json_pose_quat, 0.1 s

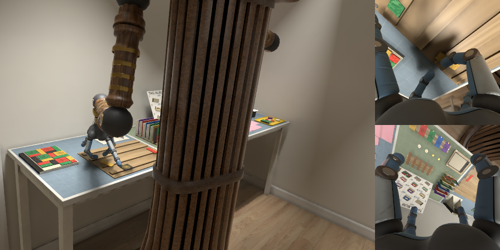R 534 -402 1246, 0 0 -100, 0 100 0, 195, tips 0 -110 179, 109 0 179, 0 109 179, -109 0 179. L 364 248 849, 0 0 -100, 31 -95 0, 29, tips 0 24 163, 146 0 157, 0 -24 163, -146 0 157. Base. Camera -936 681 1470, 77 -56 -29, -56 -82 11
{"right": {"position": [0.534, -0.402, 1.246], "rotation": [0.001, 0.000, -1.000, -0.001], "gripper": 0.195, "thumb": [0.000, -0.110, 0.179], "index": [0.109, 0.000, 0.179], "middle": [0.000, 0.109, 0.179], "ring": [-0.109, 0.000, 0.179]}, "left": {"position": [0.364, 0.248, 0.849], "rotation": [0.002, 0.988, 0.156, 0.002], "gripper": 0.029, "thumb": [0.000, 0.024, 0.163], "index": [0.146, 0.000, 0.157], "middle": [0.000, -0.024, 0.163], "ring": [-0.146, 0.000, 0.157]}, "base": [0.000, 0.000, 0.000]}

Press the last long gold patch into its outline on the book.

{"right": {"rotation": [0.001, 0.000, -1.000, 0.000]}, "left": {"position": [0.351, 0.227, 0.842], "rotation": [0.001, 0.972, 0.233, 0.001], "index": [0.146, 0.000, 0.158], "middle": [0.000, -0.024, 0.162]}}
